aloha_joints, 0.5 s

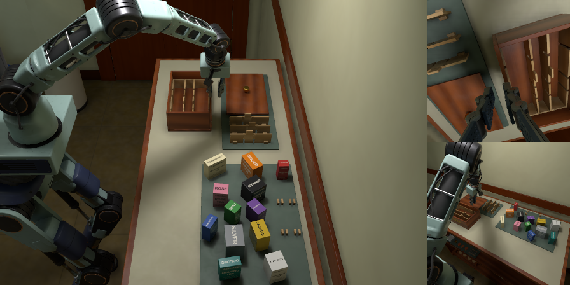R joints 0 50 34 86 -13 42 -58, 556 296 134, 1 31 -95, -100 2 0, 19. Torso joints 369. Base. Camera 528 -906 1077, 1 71 -71, 100 -1 1
[0.007, 0.870, 0.593, 1.509, -0.230, 0.737, -1.011, 0.14, 0.369, 0.000, 0.000, 0.000]

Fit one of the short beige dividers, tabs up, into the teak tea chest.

[-0.178, 0.808, 0.335, 1.510, -0.161, 0.623, -0.453, 0.14, 0.369, 0.000, 0.000, 0.000]
